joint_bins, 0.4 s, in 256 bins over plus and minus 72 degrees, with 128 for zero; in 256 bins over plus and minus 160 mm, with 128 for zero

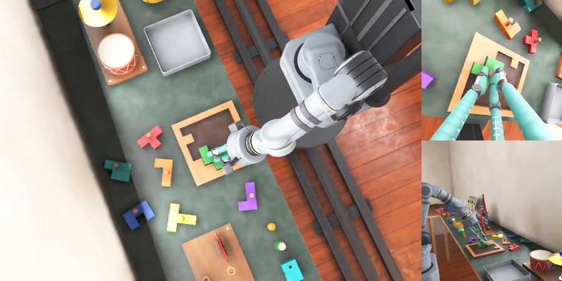R joints -80 68 3 125 -44 35 143, 481 148 51, 48 -19 -86, 78 -34 52, 16. Torso joints 506. Camera 555 321 1338, -6 -17 -98, -92 40 -1

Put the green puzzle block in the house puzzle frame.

128 128 130 128 126 126 131 0 128
